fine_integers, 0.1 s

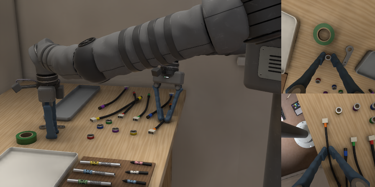R 460 -91 795, -6 25 -97, 97 25 0, 6. L 683 215 794, 0 0 -100, 64 -77 0, 20. Camera -199 946 1295, 56 -76 -32, -81 -59 -1
45975,-9120,79489,-17989,-23131,-2373,601,68294,21491,79418,-29515,-10753,22,2033

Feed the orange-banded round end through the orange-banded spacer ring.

45885,-9080,80489,-17973,-23104,-2360,8,68016,21405,80418,-29687,-10815,-84,31
